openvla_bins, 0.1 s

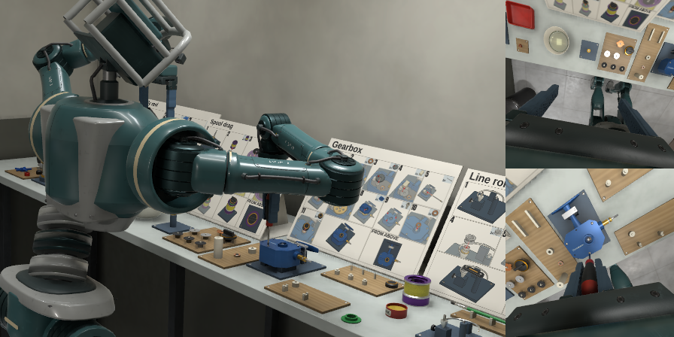R 40 110 1854, -5 98 21, 40 21 -89, 20. L -246 -148 2056, -5 98 20, 64 19 -74, 110. Base. Camera 1416, 5 -98 -20

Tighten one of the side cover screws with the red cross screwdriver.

128 128 128 126 172 137 1 128 128 128 128 128 128 255 128 128 128
